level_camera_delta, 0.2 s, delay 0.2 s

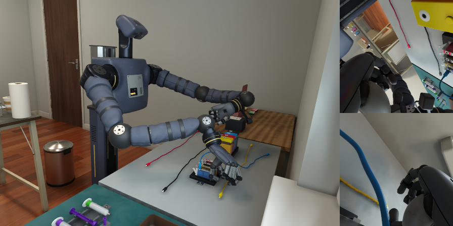R 206 427 690, -18 93 -33, 83 -4 -56, 16, tips 17 25 106, 17 69 107, 7 43 74, -10 40 66, -21 39 60. L 207 283 919, -47 22 -86, 75 -42 -51, 5, tips 18 -32 106, 18 -62 108, 6 -44 74, -10 -41 66, -21 -39 60. Base. Camera 469, 1 25 97, 100 -6 0

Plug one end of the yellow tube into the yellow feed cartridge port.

R496514498500495500493t500505500i500496500m500500500r500500500l500500500 L500500500500500500501t500500500i500500500m500500500l500501500
